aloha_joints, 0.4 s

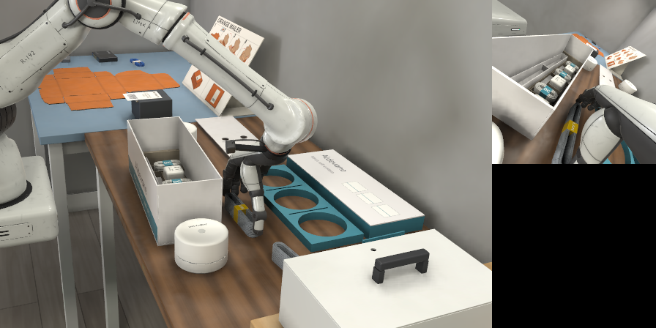R joints 27 42 84 5 91 -155, 581 -146 30, -6 0 -100, 4 100 0, 136, tips 21 -28 168, 30 159 171, 6 159 172, -18 161 167, -39 153 142. Torso joints 472. Base. Camera 119 -1203 655, 37 84 -41, 92 -38 5
[0.468, 0.727, 1.474, 0.094, 1.596, -2.705, 1.00, 0.021, -0.028, 0.168, 0.030, 0.159, 0.171, 0.006, 0.159, 0.172, -0.018, 0.161, 0.167, -0.039, 0.153, 0.142, 0.472, 0.000, 0.000, 0.000]

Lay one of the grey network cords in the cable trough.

[0.468, 0.728, 1.472, 0.094, 1.597, -2.705, 1.00, 0.022, -0.015, 0.175, 0.029, 0.150, 0.176, 0.006, 0.152, 0.176, -0.017, 0.146, 0.173, -0.040, 0.145, 0.147, 0.472, 0.000, 0.000, 0.000]
